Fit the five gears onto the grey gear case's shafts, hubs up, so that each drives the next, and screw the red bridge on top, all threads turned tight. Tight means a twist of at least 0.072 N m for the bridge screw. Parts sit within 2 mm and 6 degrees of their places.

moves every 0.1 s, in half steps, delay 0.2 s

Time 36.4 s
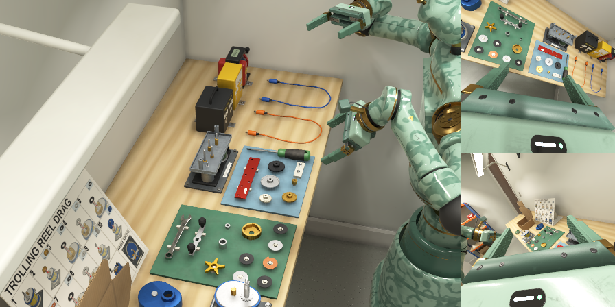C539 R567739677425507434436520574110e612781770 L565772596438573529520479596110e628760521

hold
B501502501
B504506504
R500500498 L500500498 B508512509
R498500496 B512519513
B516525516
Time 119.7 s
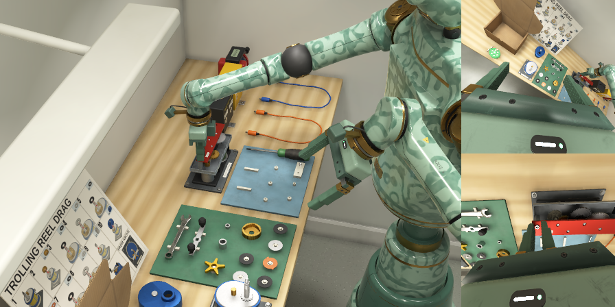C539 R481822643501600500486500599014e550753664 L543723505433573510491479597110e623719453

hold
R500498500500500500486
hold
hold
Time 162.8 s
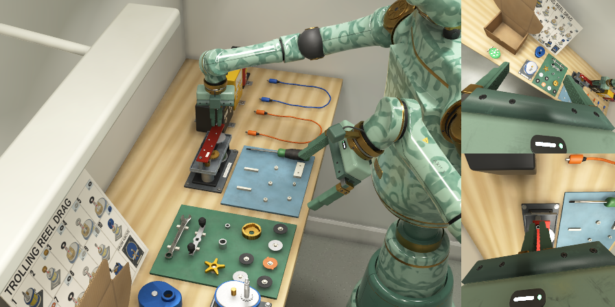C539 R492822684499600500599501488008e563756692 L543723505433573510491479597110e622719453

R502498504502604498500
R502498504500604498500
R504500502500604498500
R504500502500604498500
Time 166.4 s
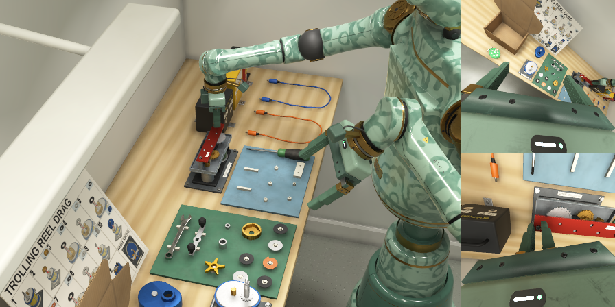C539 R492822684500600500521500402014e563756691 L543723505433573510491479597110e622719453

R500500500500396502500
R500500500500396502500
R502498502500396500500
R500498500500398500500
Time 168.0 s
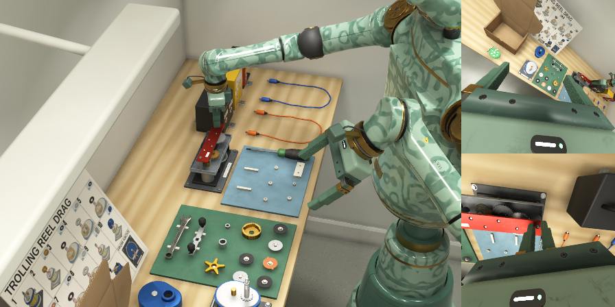C539 R492822684500600500485500599014e563755692 L543723505433573510491479597110e622719453

R500500500500500500486
hold
hold
hold
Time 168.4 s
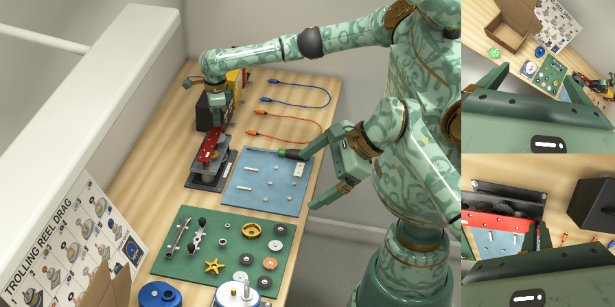C539 R492822684500600500484500599008e563755691 L543723505432573510491479597110e622719453

R502500502500526500500
R502500502500568500500
R502500502500594498500
R502500502500604498500
R502500502500604498500
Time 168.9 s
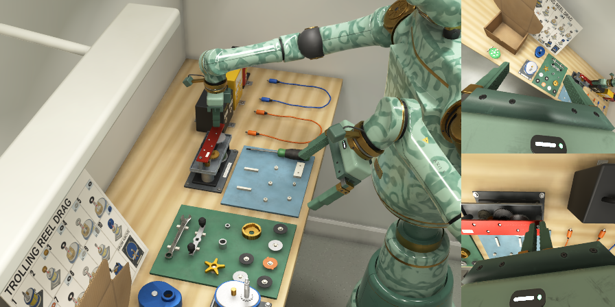C539 R492822684500600500509500600008e563755692 L543723505433573510491479597110e622719453

R502500502502602498500
R502500502502604498500
R502500502502606498500
R502500502502604498500
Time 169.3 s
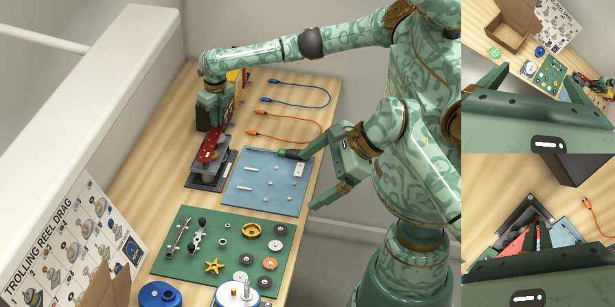C539 R492822684500600500583500555008e563756691 L543723505433573510491479597110e622719453

R502500502500604498500
R502500502500604498500
R502500502502606498500
R502500502502606498500e500496502
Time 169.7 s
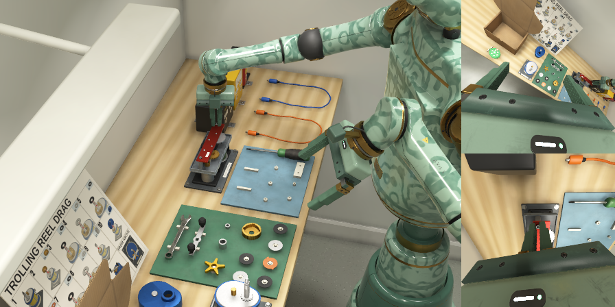C539 R492822684500600500599500488008e563756691 L543723505433573510491479597110e622719453

R502500502500604498500
R502500502500602498500
R504500502500602498500
R504500502500604498500
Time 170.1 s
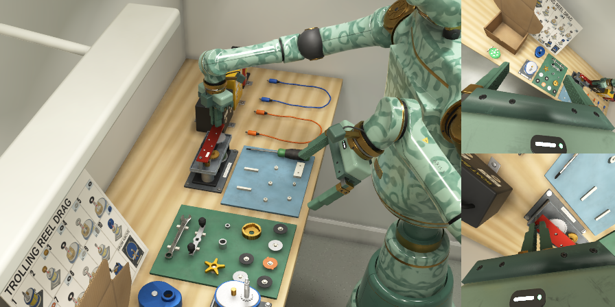C539 R491822684500600500551500414008e563756691 L543723505433573510491479597110e622719453

R504500502500604498500
R504500502502604498500
R504500502502604498500
R504500502500606498500
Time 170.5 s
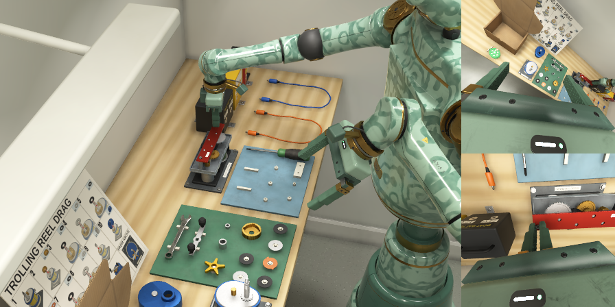C539 R491822684500600500484500401008e563756691 L543723505433573510491479597110e622719453

R504500502500606498500
R504500502500604498500
R502500502500604498500
R502500502500604498500
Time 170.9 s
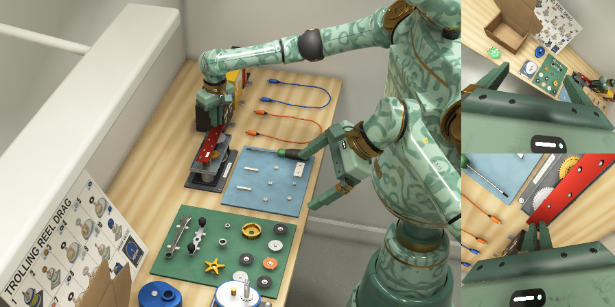C539 R492822684500600500418500443008e563757691 L543723505433573510491479597110e622719453

R502500502502604498500
R502500502502578498500
R502500502500536500500
R502500502500510500500
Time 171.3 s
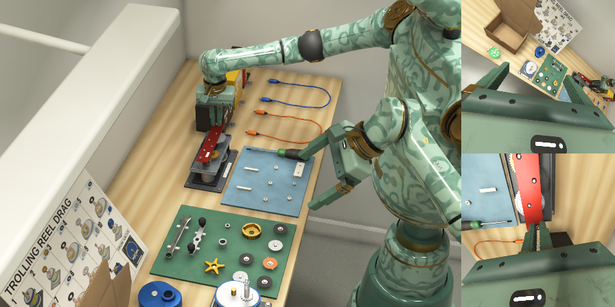C539 R492822684500600500402500520008e563757690 L543723505433573510491479597110e622719453

hold
hold
R502500502500498500510
R502500502500498500506
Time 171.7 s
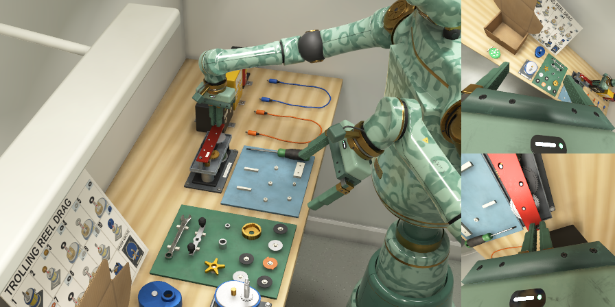C539 R492822684500600500407500536008e563757690 L543723505433573510491479597110e622719453

hold
hold
R500498498500476500500
R500498498500434500500
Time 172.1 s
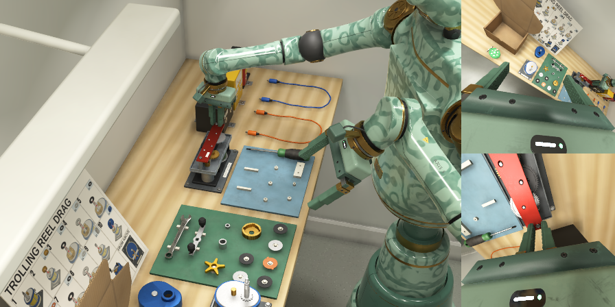C539 R492822684500600500406500535014e564757690 L543723505432573510491479597110e622719453

R500500500500404500500
R502500500500396500500e498492504
R502498500500398502500
R500498500500396502500
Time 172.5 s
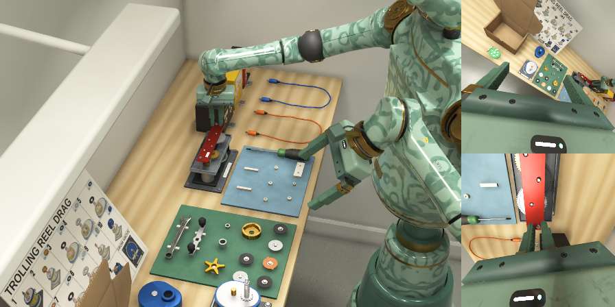C539 R492822684501600500400501492014e563757690 L543723505433573510491479597110e622719453

R500500500500396500500
R500500500500394500500
R500500500500394500500
R500500500500396500500
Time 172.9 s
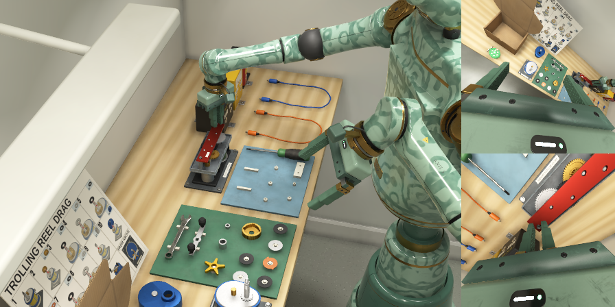C539 R492822684500600500436500423014e563756691 L543723505433573510491479597110e622719453

R502498500500396500500
R502498500498396502500
R500500502498398502500
R500500502500396500500
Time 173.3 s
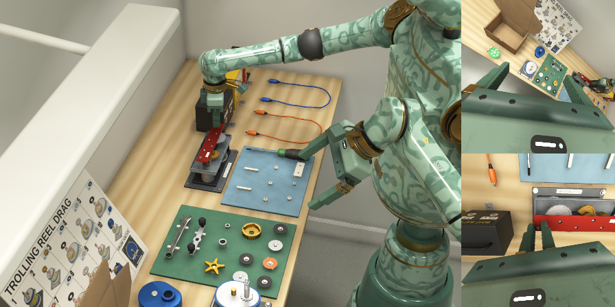C539 R492822684500600500521500402014e563756691 L543723505433573510491479597110e622719453

R500498500500394500500
R500500498500396502500
R500500500500398502500
R502500502500396502500
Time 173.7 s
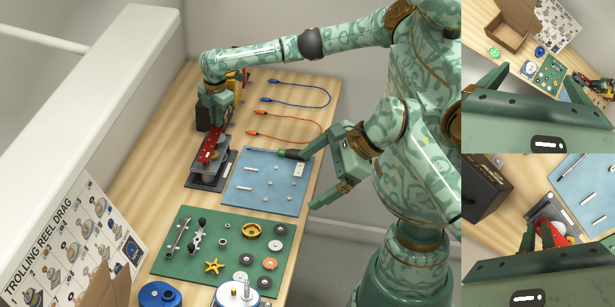C539 R492822684501600500580499439014e563756691 L543723505433573510491479597110e622719453

R500498500500394502500
R500498500500398500500
R500500500500398500500
R500500500500396502500
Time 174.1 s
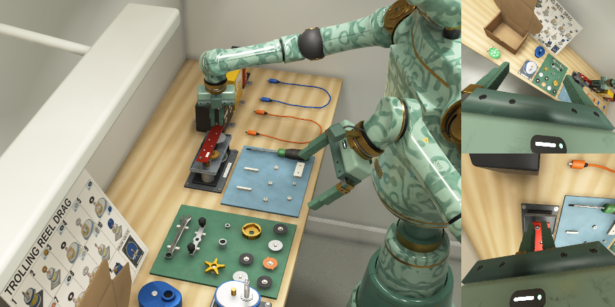C539 R492822684500600500599500516014e563756691 L543723505432573510491479597110e622719453

R502498500500396502500
R502498500500396502500
R500500500500396500500
R500500500500396500500
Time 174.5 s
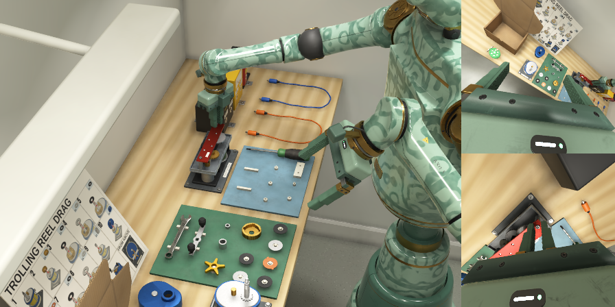C539 R492822684500600500558500581014e563756691 L543723505433573510491479597110e622719453

R500498500498420500500
R500500502498462500500
hold
hold
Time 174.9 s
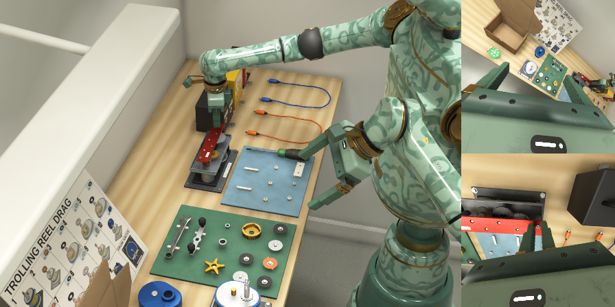C539 R492822684501600500486500599014e563756691 L543723505433573510491479597110e622719453

R500498500500500500486
hold
hold
hold
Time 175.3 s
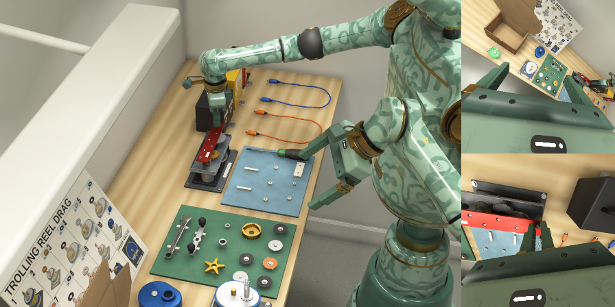C539 R492822684501600499485501599008e563756691 L543723505433573510491479597110e622719453

R500498502502524500500
R500498502502568500500
R500500502502596500500e502496504
R500500502500602500500
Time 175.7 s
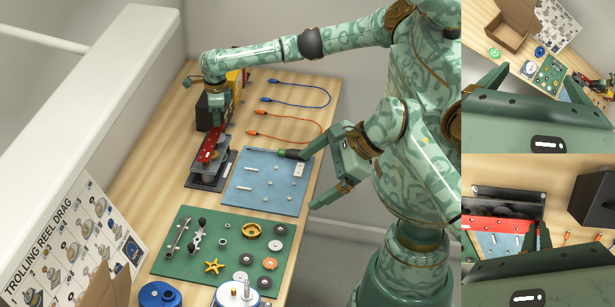C539 R492822684501600500500500600008e563756691 L543723505433573510491479597110e622719453

R500500502500604500500
R500500502502606498500
R500500502502606498500
R502498502502604500500
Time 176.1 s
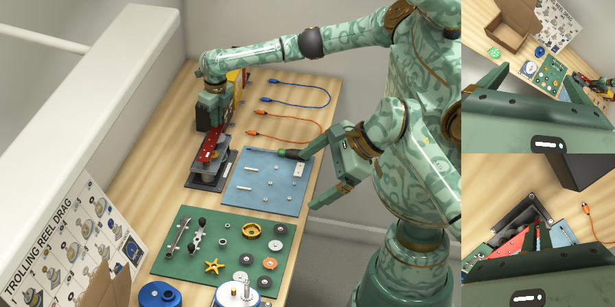C539 R492822684500600500578500563008e563755691 L543723505432573510491479597110e622719453

R502498504500604500500
R502498504500604498500
R502498504500606498500
R502500502502604498500
